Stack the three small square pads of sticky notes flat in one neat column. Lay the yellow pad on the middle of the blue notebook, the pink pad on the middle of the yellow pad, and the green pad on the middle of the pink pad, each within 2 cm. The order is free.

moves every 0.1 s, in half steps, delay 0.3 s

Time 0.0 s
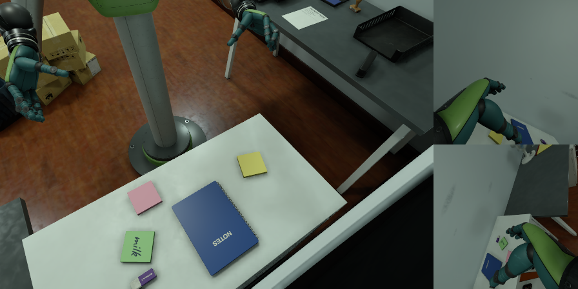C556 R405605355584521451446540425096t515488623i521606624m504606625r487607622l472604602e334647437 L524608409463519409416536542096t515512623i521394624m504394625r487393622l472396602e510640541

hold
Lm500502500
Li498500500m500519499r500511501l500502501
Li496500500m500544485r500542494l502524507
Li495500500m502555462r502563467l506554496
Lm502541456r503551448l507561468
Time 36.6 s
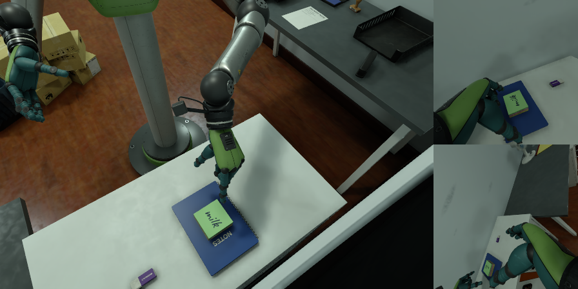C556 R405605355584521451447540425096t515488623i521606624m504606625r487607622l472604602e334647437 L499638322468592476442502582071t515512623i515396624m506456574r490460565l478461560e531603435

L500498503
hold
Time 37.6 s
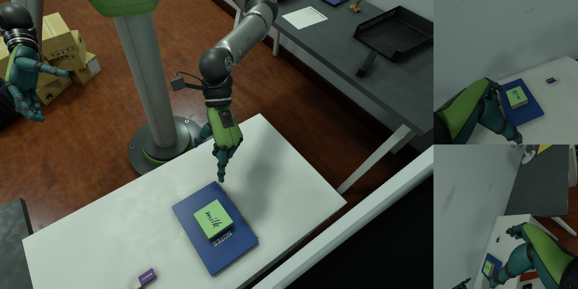C556 R405605355584521451446540425096t515488623i521606624m504606625r487607622l472604602e335647437 L498633328468592476443501582071t515512623i515396624m506456574r490460566l478461560e534603438

hold
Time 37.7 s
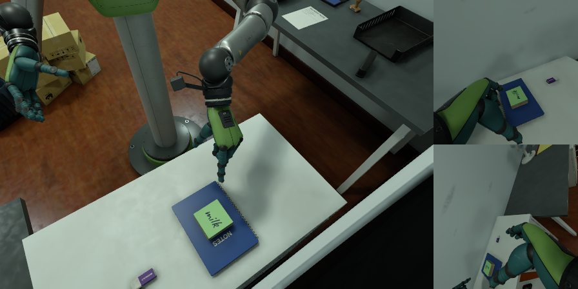C556 R405605355584521451446540425096t515488623i521606624m504606625r487607622l472604602e335647437 L498633328468592476443501582071t515512623i515396624m506456574r490460566l478461560e534603438

hold
hold
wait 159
done
